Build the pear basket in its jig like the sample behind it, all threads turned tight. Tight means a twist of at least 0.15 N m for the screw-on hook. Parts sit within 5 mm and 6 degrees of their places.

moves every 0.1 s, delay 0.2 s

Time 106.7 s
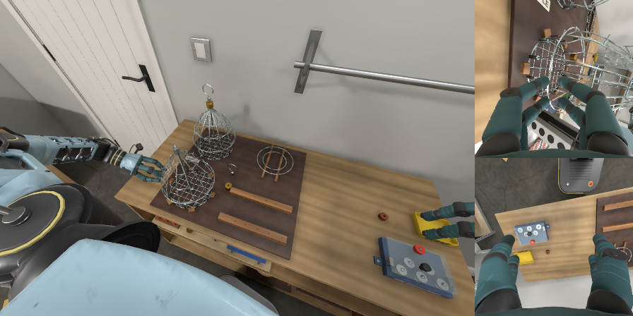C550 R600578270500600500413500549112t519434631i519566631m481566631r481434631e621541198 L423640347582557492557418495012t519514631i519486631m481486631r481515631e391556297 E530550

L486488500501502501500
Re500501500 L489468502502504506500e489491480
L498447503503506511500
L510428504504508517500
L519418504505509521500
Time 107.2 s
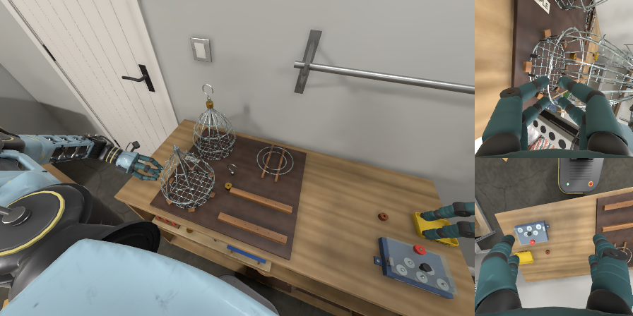C550 R601578269500600500413500549112t519434631i519566631m481566631r481434631e621541198 L421632347578561489561421492012t519514631i519486631m481486631r481515631e388554291 E530550

L528415503505509523500
L535417500505509523500
L544423495505507522500e500493499
L554431489505504521500e503499510
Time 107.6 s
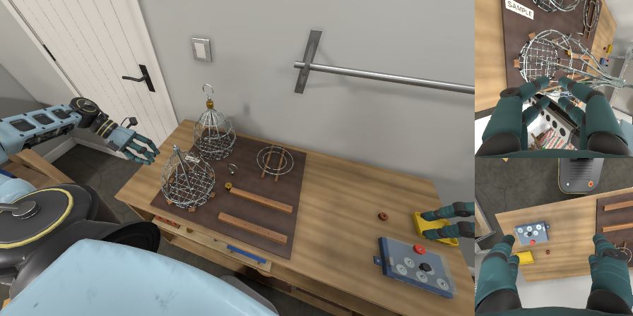C550 R601578270500600500413500549112t519434631i519566631m481566631r481434631e621541199 L428605349559580486577440480012t519514631i519486631m481486631r481515631e384548282 E530550

L566444487504498519500
L575459489502491517500
L582480497500480514500
L584499506499471511500
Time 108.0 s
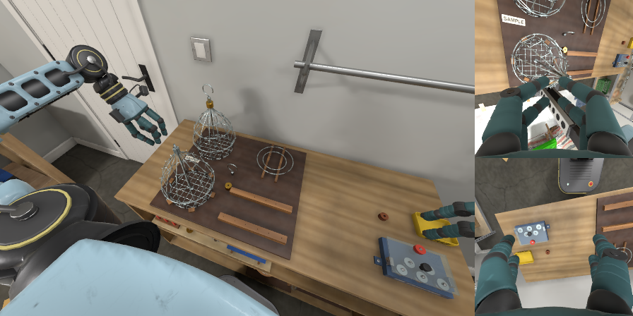C550 R600577270500600500413500549112t519434631i519566631m481566631r481434631e621541198 L444586347540591490588459477012t519514631i519486631m481486631r481515631e386547288 E530550

L582518513499465507500
L579532516499464505500
L575542515499466504500
L571549514499469504500
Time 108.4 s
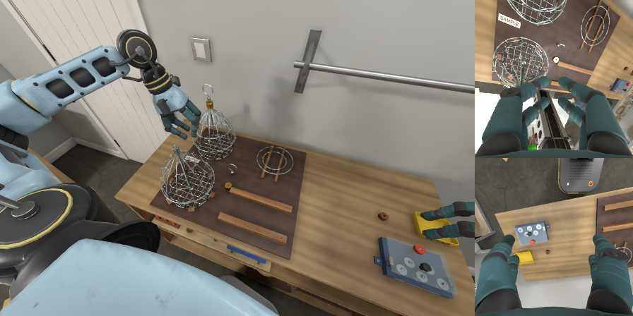C550 R600577270500600500413500549112t519434631i519566631m481566631r481434631e621541198 L474588350527596501595473513012t519514631i519486631m481486631r481515631e397550307 E530550

L568554514499471504500e557519544
L567557514499472503500
L566559514499473503500
L564560513500474503500
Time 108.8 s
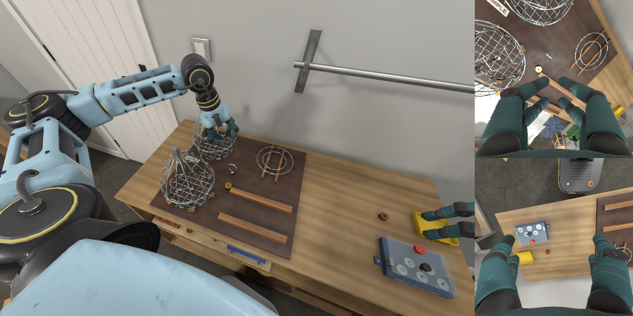C550 R600577269500600500413500549112t519434631i519566631m481566631r481434631e621541198 L494602355521597507588478542012t519514631i519486631m481486631r481515631e415556323 E530550

L562561513500475504500
L559562512500476504500
L549565512500481503500
L537567510500486502500
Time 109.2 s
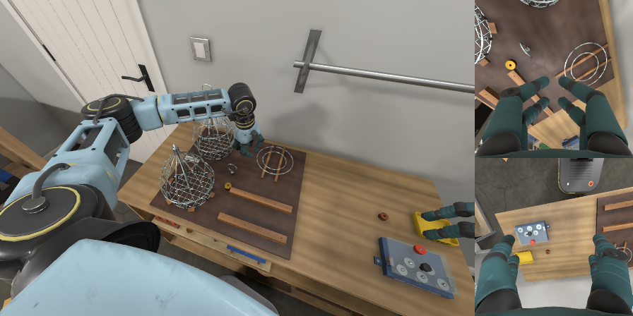C550 R600577269500600500413500549112t519434631i519566631m481566631r481434631e620541198 L516622361514598511572482567012t519514631i519486631m481486631r481515631e439565330 E530550

L521558508501492501500
L510543505
L502525502
L499512500
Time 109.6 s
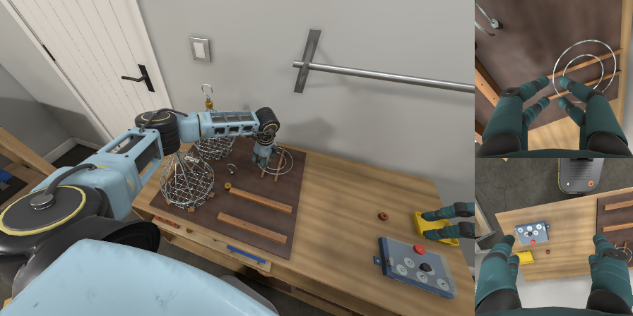C550 R600577269500600500413500549112t519434631i519566631m481566631r481434631e620541198 L528643364509599512561485578012t519514631i519486631m481486631r481515631e454573328 E530550

hold
hold
hold
hold
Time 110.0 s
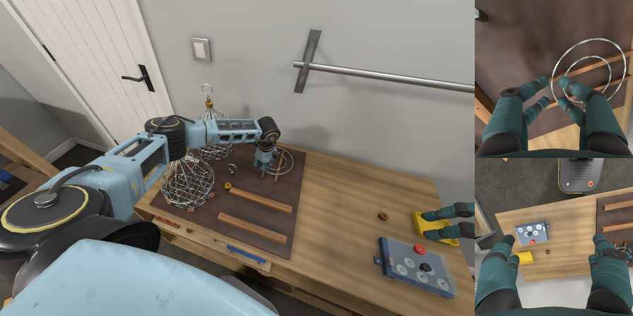C550 R600577269500600500413500549112t519434631i519566631m481566631r481434631e620541198 L528647365509599513561484578012t519514631i519486631m481486631r481515631e455574328 E530550

hold
L498500500
hold
L498500500
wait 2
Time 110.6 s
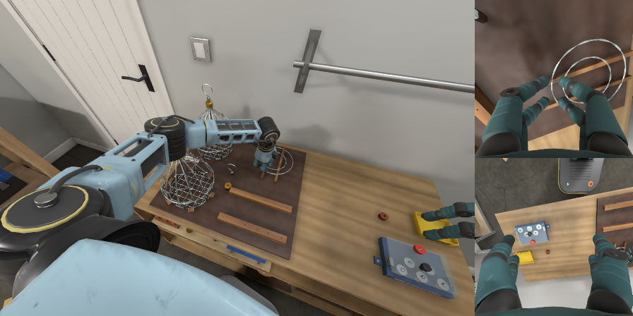C550 R600577269500600500413500549112t519434631i519566631m481566631r481434631e620541198 L528647365509599513561484578012t519514631i519486631m481486631r481515631e455574328 E530550

L499504500
L499509500
L500518500
L501523500
L501523501
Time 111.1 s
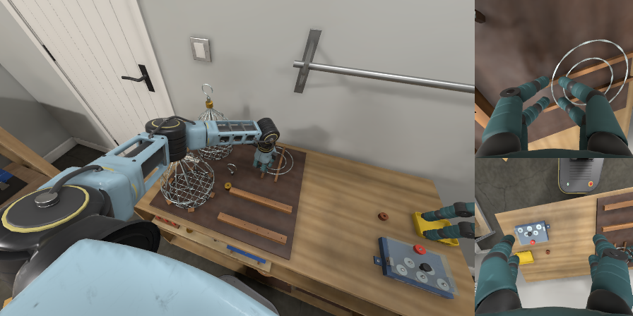C550 R600577269500600500413500549112t519434631i519566631m481566631r481434631e620541198 L528650365509599513561484578012t519514631i519486631m481486631r481515631e455575328 E530550

L501518501500500499500
hold
L499504500
hold
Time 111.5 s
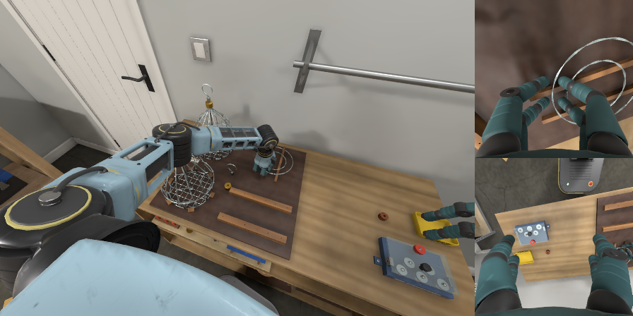C550 R600577269500600500413500549112t519434631i519566631m481566631r481434631e620541198 L529657366510599512561484578012t519514631i519486631m481486631r481515631e458578326 E530550

Lt500494500i500505500m500504500r500495500
hold
Li500505500m500504500r500495500
Lt500494500i500505500m500504500r500495500
Li500505500m500505500r500495500
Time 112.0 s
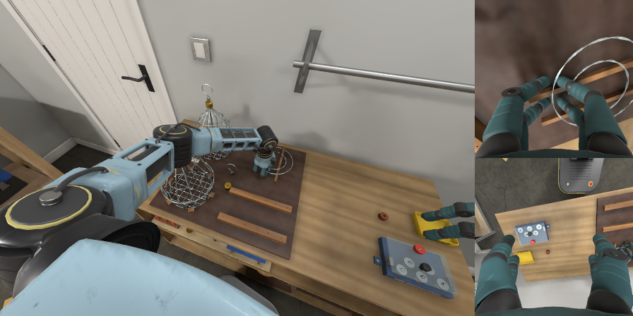C550 R600577269500600500413500549112t519434631i519566631m481566631r481434631e620541198 L529657366510599512561484578004t519510631i519489631m481489631r481511631e458578326 E530550

Lt500499500i500503500r500495500
Lt500498499i500503499m500501500r500498499
Lt500494497i500508496m500506497r500494497
Lt500490496i500512494m500510495r500489494
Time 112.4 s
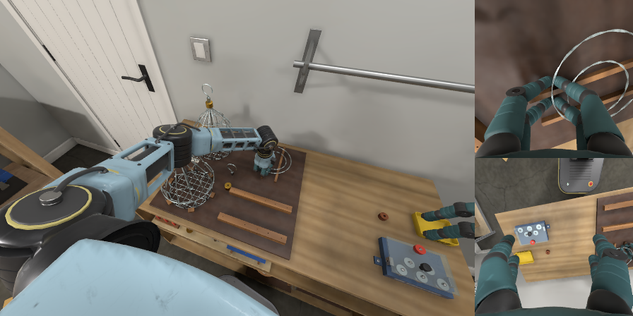C550 R600577269500600500413500549112t519434631i519566631m481566631r481434631e620541198 L529657366510599512561484578000t519507632i519491632m481491632r481508632e458578326 E530550

Lt500490495i500514493m500513493r500487493
Lt500492496m500510495
hold
Li500513494r500492496
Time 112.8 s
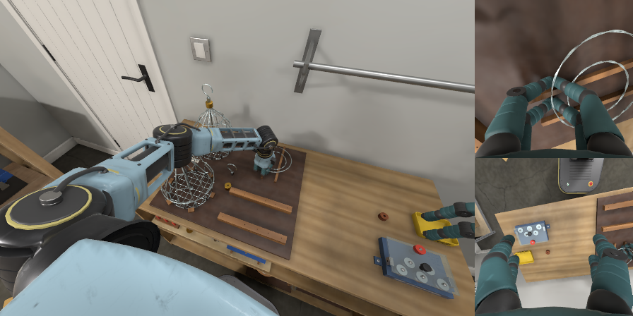C550 R600577269500600500413500549112t519434631i519566631m481566631r481434631e620541198 L529657366510599512561484578000t519504630i519494631m481496629r481503629e458578326 E530550

Li500513494
hold
hold
L500494500502500499500m500508496r500492496
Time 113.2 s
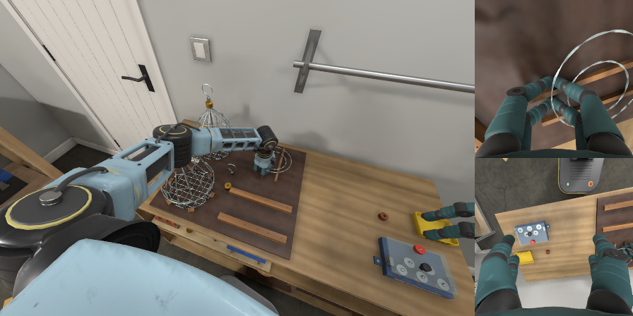C550 R600577269500600500413500549112t519434631i519566631m481566631r481434631e620541198 L529657366510599512561484578000t519504631i519493631m481496629r481503629e458578326 E530550

L501488501504500497500t500498499i500504498m500499500r500501500
L503479502506500495500m500498500
L504472504508500493500t500499499i500503498m500498500r500502500
L507462508511500491500
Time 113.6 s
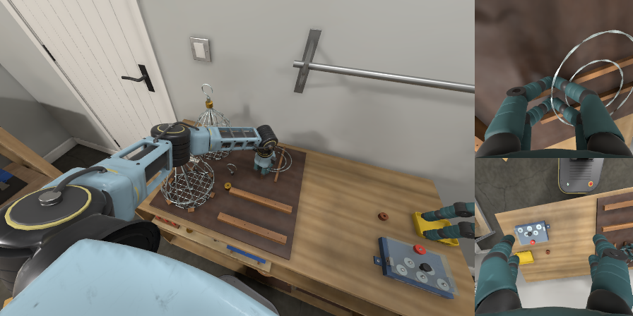C550 R600577269500600500413500549112t519434631i519566631m481566631r481434631e620541198 L529654366512598516560480577000t519505631i519493631m481493630r481505630e456577327 E530550

L510453513514500489500
L516447520516500488500
L521445526517500487500
L527449533518500486500e503486504
